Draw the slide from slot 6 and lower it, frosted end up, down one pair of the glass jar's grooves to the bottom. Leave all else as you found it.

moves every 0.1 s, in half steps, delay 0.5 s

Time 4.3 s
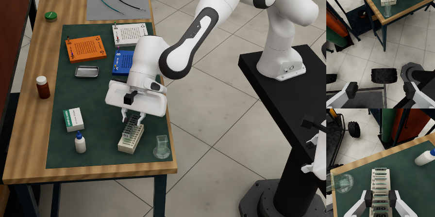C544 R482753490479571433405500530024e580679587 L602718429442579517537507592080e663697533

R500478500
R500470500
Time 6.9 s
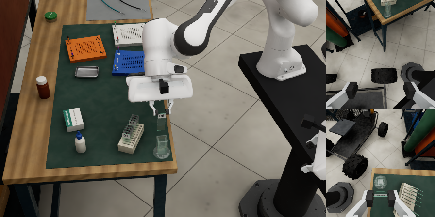C544 R507735483510571430401499486024e588666593 L602718429442579517537507592080e663697533

R503502488500498500500
R501500488
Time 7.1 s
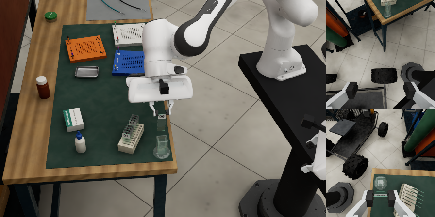C544 R507735482510571430401500486024e587667592 L602718429442579517537507592080e663697533

R500500490
R502502490
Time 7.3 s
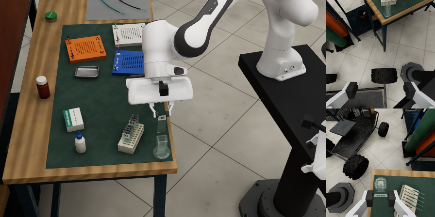C544 R507735481510571430401500486024e587668591 L602718429442579517537507592080e663697533

R503504488
R501502488
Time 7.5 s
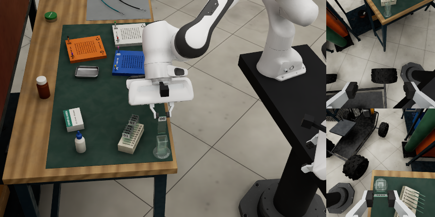C544 R508735479511571430401500485024e587668591 L602718429442579517537507592080e663697533

R500504492500500498500
R501508496
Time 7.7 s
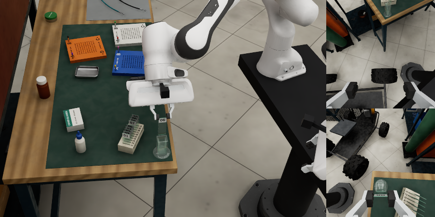C544 R508735478511571430401500485024e587669590 L602718429442579517537507592080e663697533

R500512498
R500512500
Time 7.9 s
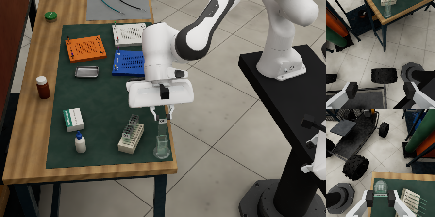C544 R508735477511571430401500485024e587670589 L602718429442579517537507592080e663697533

R500512500
R500512500
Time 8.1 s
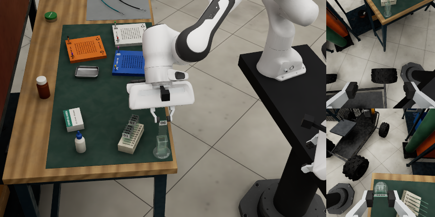C544 R508736476511571430401500485024e586671589 L602718429442579517537507592080e663697533

R500510500
R500510500
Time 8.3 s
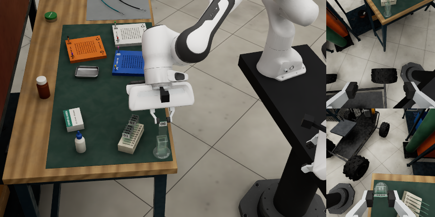C544 R508737475512571431401501485024e586671588 L602718429442579517537507592080e663697533

R500512500
R500512500
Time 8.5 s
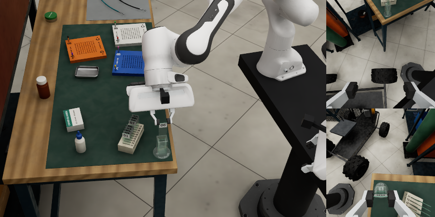C544 R508738475512571431401501485024e586672588 L602718429442579517537507592080e663697533

R502512500
R502512500
